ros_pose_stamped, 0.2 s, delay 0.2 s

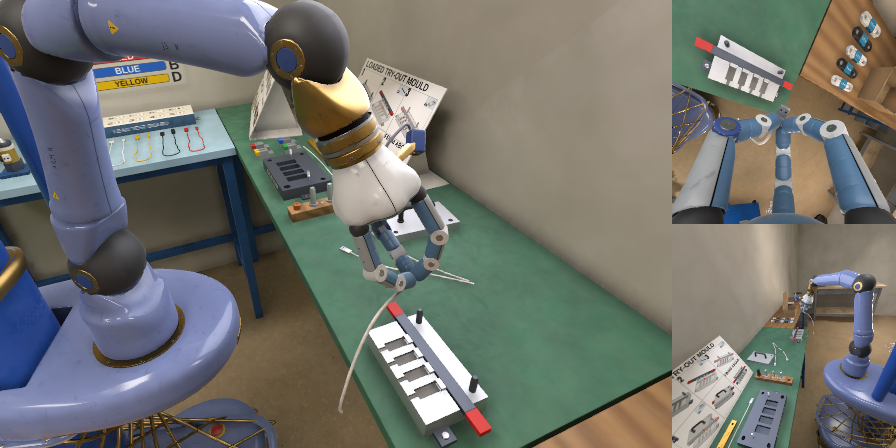R 497 -227 240, 38 -17 -91, 17 -95 25, 3, tips 0 -13 143, 4 4 141, -8 4 142. Base. Camera 387 -556 532, 7 83 -55, 99 -11 -4
pose: {position: {x: 0.4969, y: -0.2267, z: 0.2398}, orientation: {x: 0.971, y: 0.108, z: 0.185, w: 0.107}}
gripper: {position: 0.0026}
thumb: {thumb_x: 0.0000, thumb_y: -0.0131, thumb_z: 0.1434}
index: {index_x: 0.0044, index_y: 0.0038, index_z: 0.1407}
middle: {middle_x: -0.0082, middle_y: 0.0036, middle_z: 0.1419}
base: {forward: 0.0000, left: 0.0000, turn_left: 0.000}

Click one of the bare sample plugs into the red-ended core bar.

pose: {position: {x: 0.5020, y: -0.2479, z: 0.1478}, orientation: {x: 0.994, y: 0.084, z: 0.058, w: 0.023}}
gripper: {position: 0.0000}
thumb: {thumb_x: 0.0000, thumb_y: -0.0091, thumb_z: 0.1414}
index: {index_x: 0.0023, index_y: 0.0018, index_z: 0.1396}
middle: {middle_x: -0.0032, middle_y: 0.0014, middle_z: 0.1389}
base: {forward: -0.0001, left: 0.0000, turn_left: 0.000}
